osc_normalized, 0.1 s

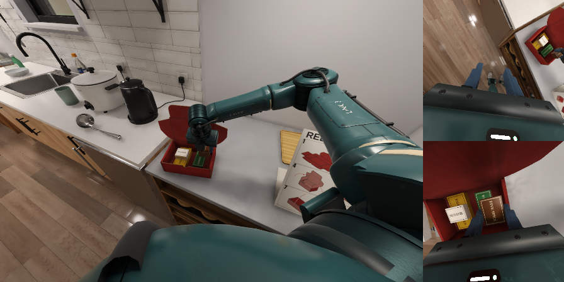R 490 -174 989, 23 -16 -96, -57 -82 0, 44. L 343 243 1265, 35 -1 -94, 0 -100 1, 46. Base. Head -24 44. Camera 105 -33 1431, 66 -29 -69, -41 -91 0

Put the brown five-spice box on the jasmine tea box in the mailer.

[0.016, 0.024, -0.091, 0.000, 0.000, 0.000, 0.23, 0.000, 0.000, 0.000, 0.000, 0.000, 0.000, 0.16, 0.000, 0.000, 0.000, 0.000, 0.000]
